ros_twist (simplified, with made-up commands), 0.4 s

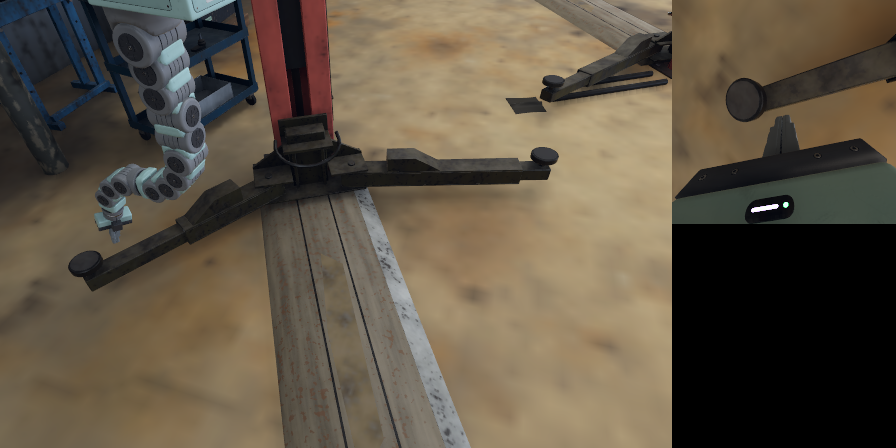R 567 91 309, 36 9 -93, -37 -90 -23, 0. Base. Camera -779 688 1434, 39 -62 -68, -87 -49 -5

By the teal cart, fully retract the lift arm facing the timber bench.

twist: {linear: {x: 0.000, y: 0.000, z: 0.000}, angular: {x: 0.00, y: 0.00, z: 0.00}}
gripper: {position: 0.005}
cmd_vel: {linear: {x: 0.169, y: 0.170}, angular: {z: 0.097}}
